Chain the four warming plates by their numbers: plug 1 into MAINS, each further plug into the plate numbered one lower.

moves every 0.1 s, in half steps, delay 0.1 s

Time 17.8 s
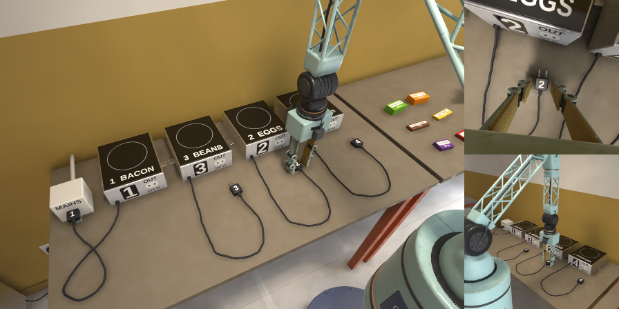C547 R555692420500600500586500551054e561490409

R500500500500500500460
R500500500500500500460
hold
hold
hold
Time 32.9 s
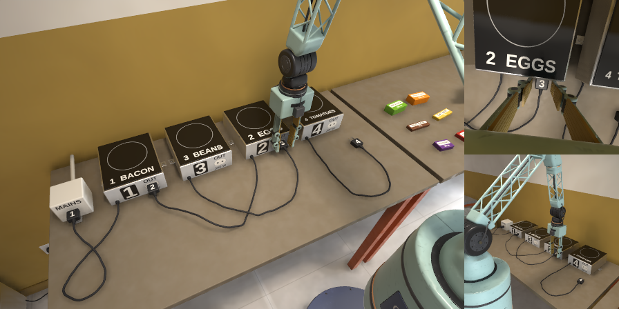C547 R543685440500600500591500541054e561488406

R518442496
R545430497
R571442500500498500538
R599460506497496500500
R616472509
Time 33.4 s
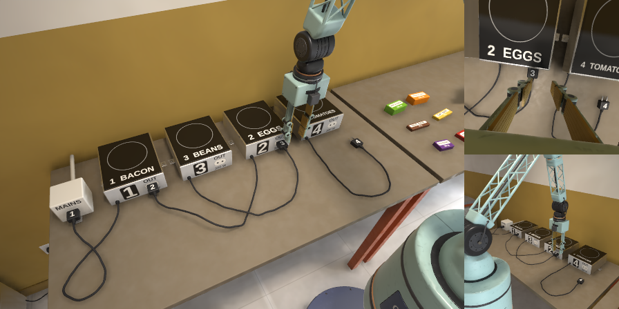C547 R555671440499600501590500543059e570477400

R622488517499496499500
R623494519500496497500
R624500520500496497500
R623506521499496496500
R623514521500496494500
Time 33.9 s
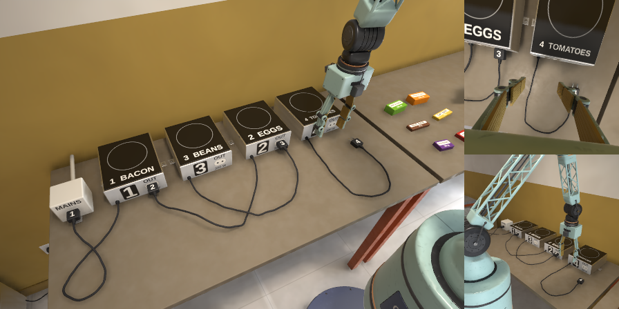C547 R588668444498600500589502546092e595473403

R619520520500496494500
R607526517
R590528514501498496500
R569526510501498496500
R551520506
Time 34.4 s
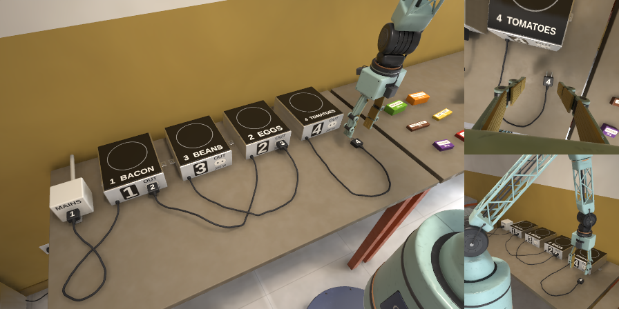C547 R616674449498600500587502549092e617477410

R525514503
hold
R500500500
hold
hold
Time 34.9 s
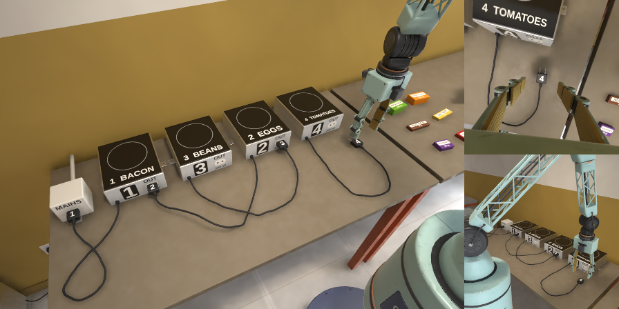C547 R621676450499600500587500549092e621479412

hold
R499526499500500500462
R499552499
R499564501
R500558500
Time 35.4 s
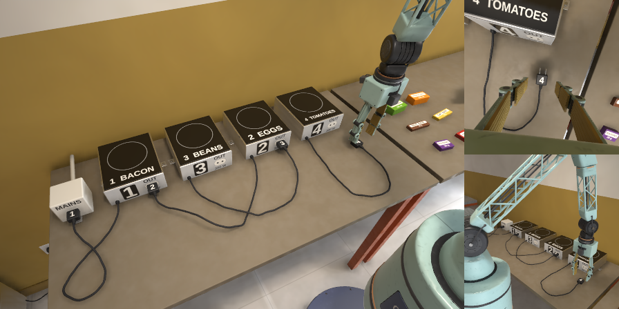C547 R621683450500600500587500549072e621483416

R500544500
R500532500
R500514500
R500504500
hold
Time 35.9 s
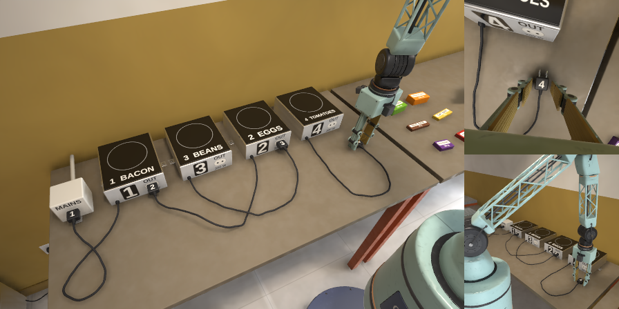C547 R621692450500600500587500549054e621492424

R500500500500500500460
R500500500500500500460
R500500500500500500460
R500500500500500500460
hold
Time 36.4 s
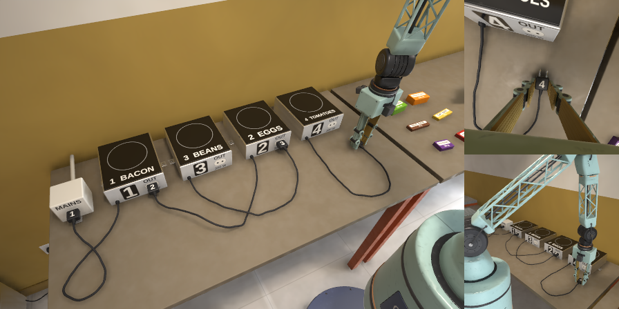C547 R621692450500600500587500549035e621492424

hold
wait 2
R493472496
R480442491
R452422477
R425426467499502499500
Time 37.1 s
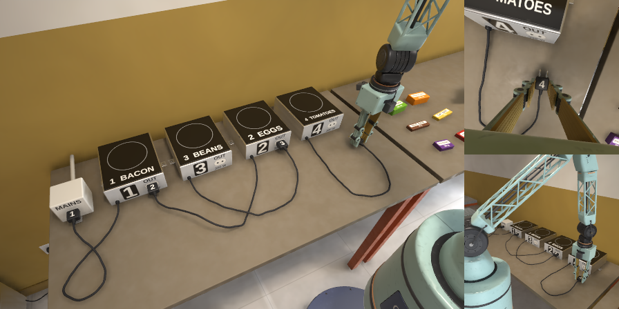C547 R619686449500600501587500549035e619487420

R404438460
R394450456497502500500
R388464456497504503500
R387474452
R386482453497502503500
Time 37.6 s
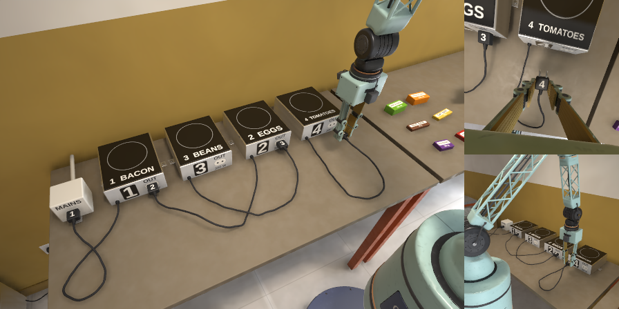C547 R593670438502600501588498547035e598472403

R383486453497502503500
R381490454497502506500
R381494454497502506500
R383498456
R380500456497502503500
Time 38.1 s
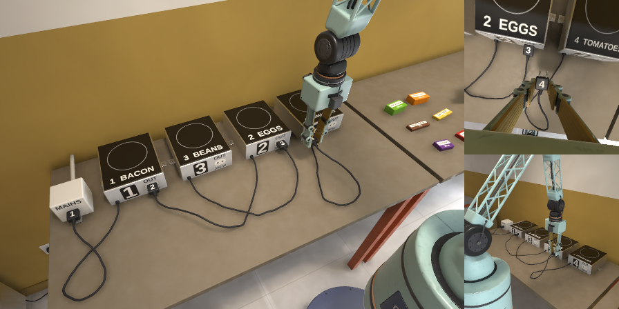C547 R562666426502600501589498545035e575469392

R381504455499504504500
R380508456
R380512459497502506500
R380516462
R380522464
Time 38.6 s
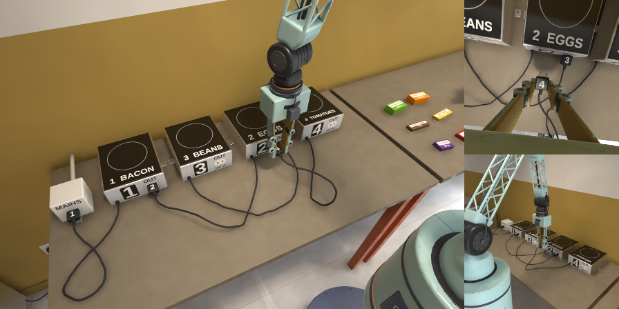C547 R530667414502600501590498543035e552471382

R380528467499502504500
R383540470
R387550477
R407554488499502507500
R431552498
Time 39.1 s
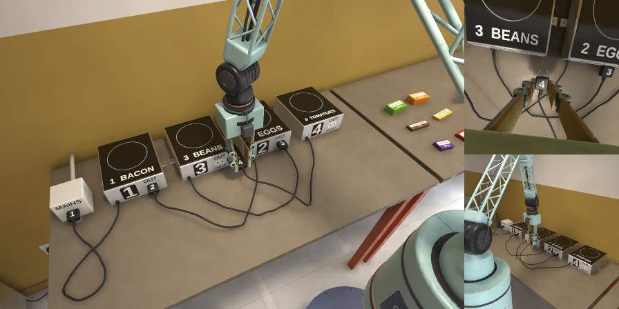C547 R498676406503600500591497542035e530482375

R460540506
R482526507
hold
hold
R501500501
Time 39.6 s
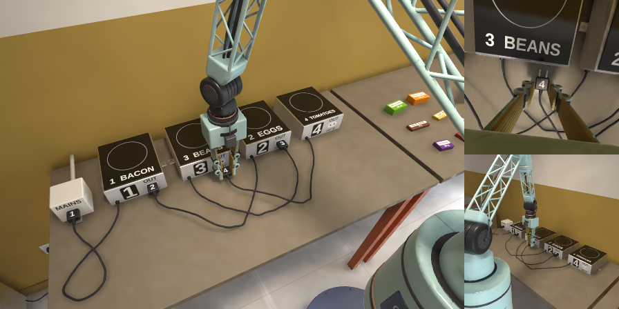C547 R488685406500600500591500541035e522491378

hold
hold
hold
R497500508
R493500518
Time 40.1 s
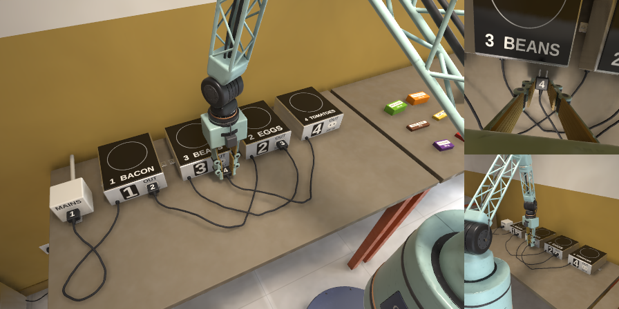C547 R488685406500600500591500541035e522491378

R491500520
R490500518
R490500518
R490500521
R487502527
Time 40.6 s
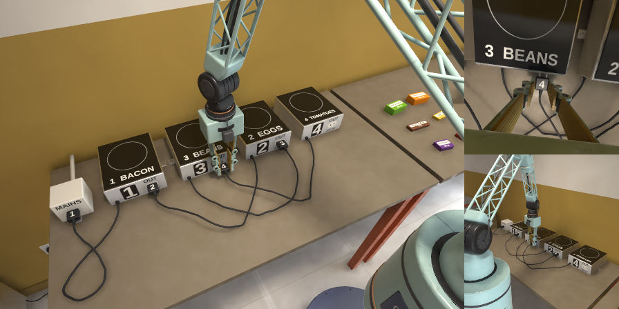C547 R486685411500600499591500541035e522492380

R487502527
R489502523
R489502523
hold
R491502517
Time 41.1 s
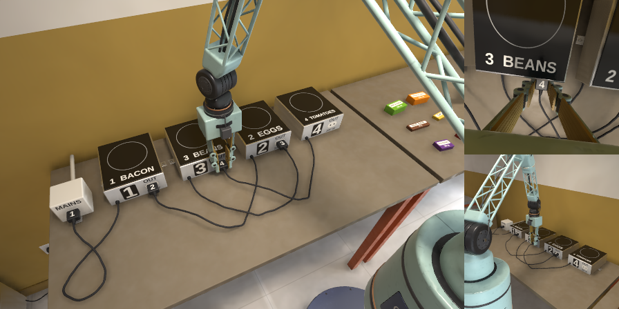C547 R485685414501600499591500541035e522494382

R496502507
R500502497
R501502496
hold
hold
R503502497500500500519
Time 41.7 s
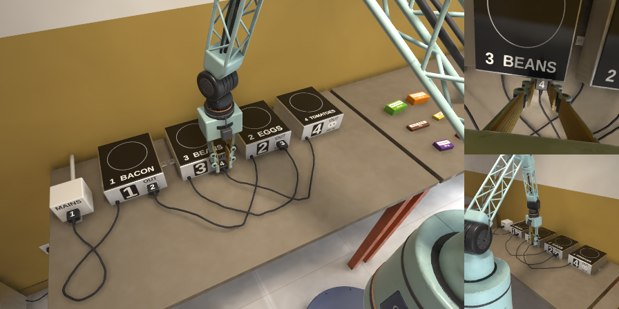C547 R485685414500600500591500541035e522493381

hold
hold
hold
hold
hold
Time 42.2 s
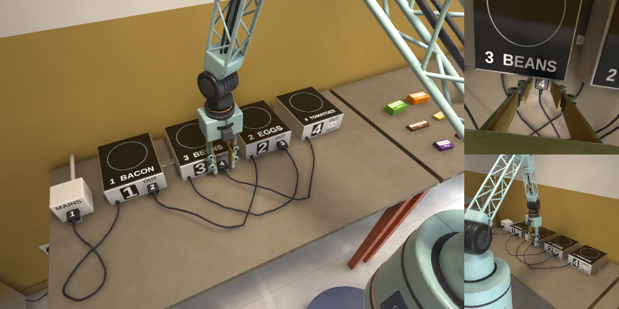C547 R485685414500600500591500541054e522493381

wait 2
R500468497
R503432492500500500538
R510402479
R514398469
R518406459
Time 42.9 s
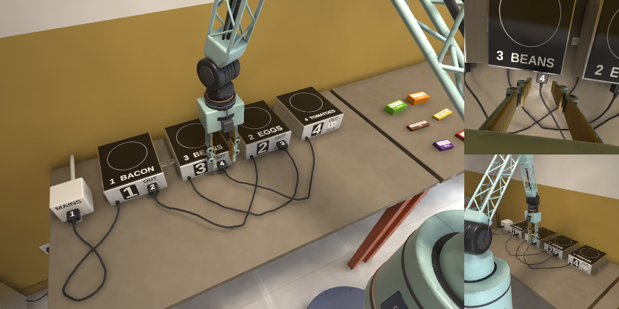C547 R486672411499600501591501541064e528483375

R523420452
R518444456
R514462466
R507482482
R503496494497500497500
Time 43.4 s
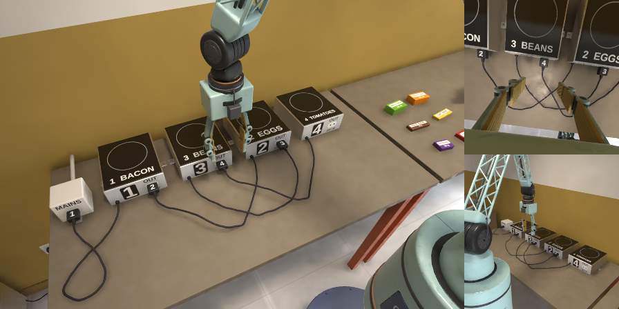C547 R491653401499600501591501541092e539467361

R500502500
hold
hold
hold
hold
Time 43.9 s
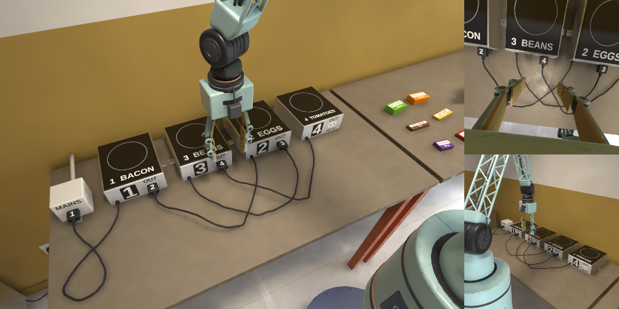C547 R491653400500600500591500541092e539467361

hold
hold
hold
hold
hold
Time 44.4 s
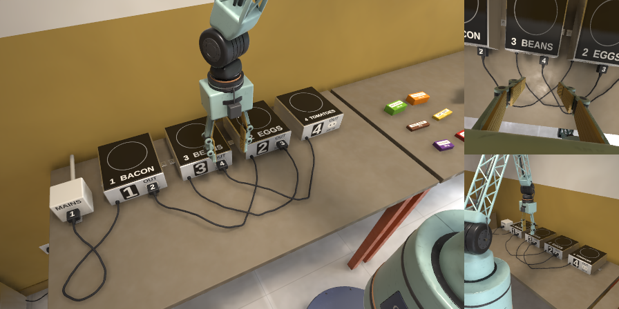C547 R491653400500600500591500541092e539467361

hold
hold
hold
hold
hold
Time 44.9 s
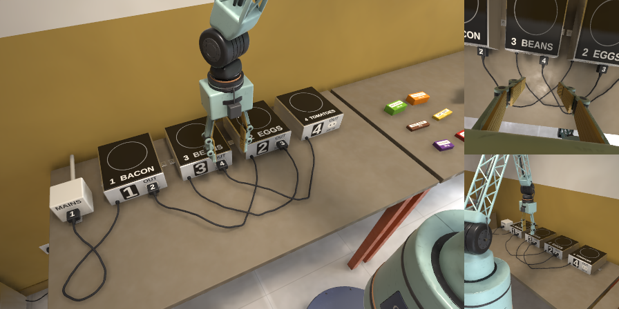C547 R491653400500600500591500541092e539467361

done
